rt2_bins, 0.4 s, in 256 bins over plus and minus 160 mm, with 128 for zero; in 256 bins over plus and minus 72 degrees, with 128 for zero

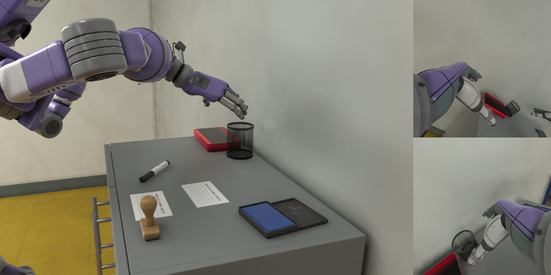R 577 -380 1071, 68 17 -71, 24 -97 0, 96, tips 15 -15 122, 21 104 125, 4 109 124, -13 109 121. L 574 107 1134, 6 -94 -34, -100 -4 -4, 96, tips 15 12 123, 21 -106 124, 4 -106 125, -13 -107 122. Camera -100 -1081 1262, 63 73 -28, 75 -66 0

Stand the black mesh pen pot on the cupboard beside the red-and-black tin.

0 126 127 130 128 128 128 0 128 128 128 128 128 128 128 128 128 128 128 128 128 128 128 128 128 128 0 128 128 128 128 128 128 128 128 128 128 128 128
